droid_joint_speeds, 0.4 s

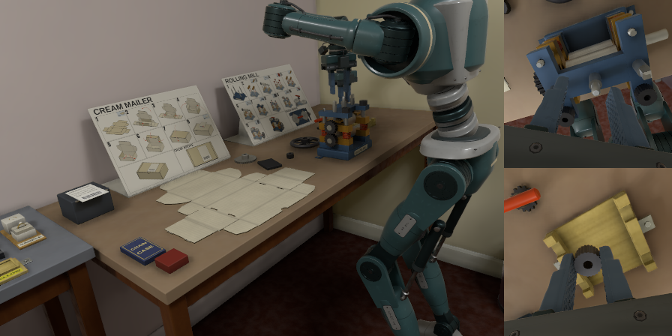R joints 95 52 -108 91 -88 75 -126, 498 -296 121, 0 0 -100, -27 -96 0, 25. L joints 106 17 -97 113 -77 82 -118, 338 5 228, -1 1 -100, -53 -85 0, 41. Torso joints 419. Base. Camera -399 1211 471, 67 -66 -34, -73 -68 -10

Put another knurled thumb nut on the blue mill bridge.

[0.10, -0.09, 0.08, 0.31, 0.01, 0.11, -0.33, 0.99, 0.02, 0.28, -0.19, -0.08, -0.02, -0.09, 1.16, 0.63, -0.001, 0.000, 0.000, 0.000]
